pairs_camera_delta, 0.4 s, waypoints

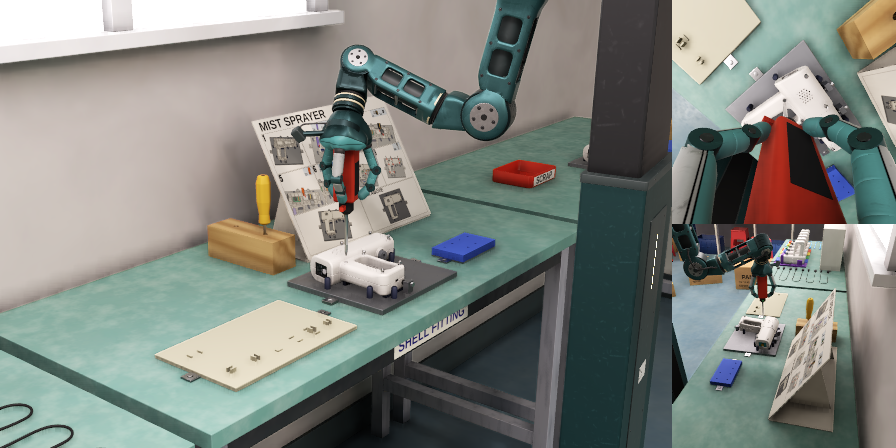R 19 -58 1754, 0 95 32, 31 -30 90, 38, tips 0 -23 150, 26 15 152, -25 15 152. Base. Camera 674, 0 -95 -30

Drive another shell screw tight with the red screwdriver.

position x=+41 y=-4 z=-42 rotation rx=+0.0 ry=+4.4 rz=+1.4 grip=-15 thumb thumb_x=+0 thumb_y=+25 thumb_z=-14 index index_x=-37 index_y=-21 index_z=-23 middle middle_x=+37 middle_y=-21 middle_z=-24 | base forward=+0 left=+0 turn_left=+0.0
